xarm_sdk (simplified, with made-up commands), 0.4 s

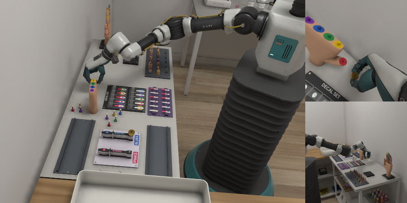R 425 -700 65, 0 0 -100, 58 -81 0, 18, tips 15 29 124, 24 61 126, 6 63 125, -10 41 57, -21 41 52. Base. Camera 1300 -19 854, -72 -31 -63, -48 87 11
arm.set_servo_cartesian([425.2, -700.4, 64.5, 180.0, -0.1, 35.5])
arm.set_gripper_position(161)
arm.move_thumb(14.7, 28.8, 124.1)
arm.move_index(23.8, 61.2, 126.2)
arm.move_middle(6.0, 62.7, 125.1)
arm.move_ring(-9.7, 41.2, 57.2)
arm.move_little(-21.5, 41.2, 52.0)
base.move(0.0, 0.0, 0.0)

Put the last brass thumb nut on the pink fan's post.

arm.set_servo_cartesian([462.5, -701.5, 130.3, 179.8, -0.2, 62.9])
arm.set_gripper_position(30)
arm.move_thumb(15.7, 40.6, 120.8)
arm.move_index(22.3, 53.2, 123.8)
arm.move_middle(5.6, 58.7, 123.8)
arm.move_ring(-10.6, 41.9, 56.6)
arm.move_little(-21.7, 41.7, 50.6)
base.move(0.0, 0.1, 0.0)
